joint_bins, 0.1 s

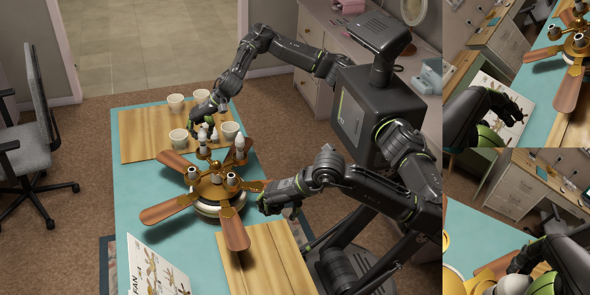R joints 111 33 -107 97 70 -76 83, 555 -150 274, 0 0 -100, 96 -28 0, 26, tips 14 24 124, 24 65 125, 6 65 125, -10 42 56, -22 41 52. L joints 118 77 -92 102 107 -76 -7, 433 346 367, 0 -1 -100, -82 57 0, 49, tips 15 -15 124, 24 -78 125, 6 -79 126, -9 -40 66, -22 -39 60. Torso joints 461. Base. Camera 709 1088 1220, -14 -77 -63, -98 21 -4

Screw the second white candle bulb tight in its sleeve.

129 114 124 113 138 108 161 29 128 128 128 128 128 128 128 128 128 128 128 128 128 128 128 128 128 128 128 128 128 128 129 128 128 128 128 128 128 128 128 128 128 128 128 128 128 128 128 128 128 128
